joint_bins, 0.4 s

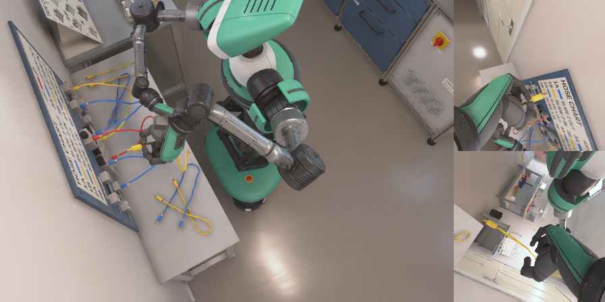R joints 87 42 -83 113 -31 40 33, 384 111 1103, 36 89 -29, -93 38 0, 14, tips 17 27 107, 18 68 108, 6 44 74, -10 40 66, -21 39 59. L joints 155 55 -97 93 -76 95 -35, 477 223 1411, 62 -62 -48, -25 -73 63, 0, tips 19 -36 106, 19 -52 107, 7 -45 63, -10 -43 56, -22 -42 51. Torso joints 268. Base. Camera 427 619 2209, -15 -33 -93, -88 47 -2

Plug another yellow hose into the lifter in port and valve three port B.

128 128 128 128 128 128 128 39 128 128 128 128 128 128 128 128 128 128 128 128 128 128 128 117 104 154 69 170 134 65 0 128 128 128 128 128 128 128 128 128 128 128 128 128 128 128 128 128 128 128
